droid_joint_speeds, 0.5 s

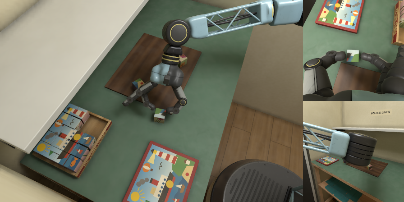R joints 53 104 81 98 -67 68 15, 669 114 60, -22 60 -77, 93 37 3, 40, tips 0 -33 158, 30 125 157, 0 30 160, -30 125 157. Torso joints 620. Camera 482 459 738, 29 -45 -84, -83 -56 1

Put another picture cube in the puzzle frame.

[-0.01, 0.02, -0.03, -0.03, -0.01, -0.02, -0.03, 0.74, 0.000, 0.000, 0.000, 0.000, 0.000, 0.000, 0.000, 0.000, 0.000, 0.000, 0.000, 0.000, 0.001]
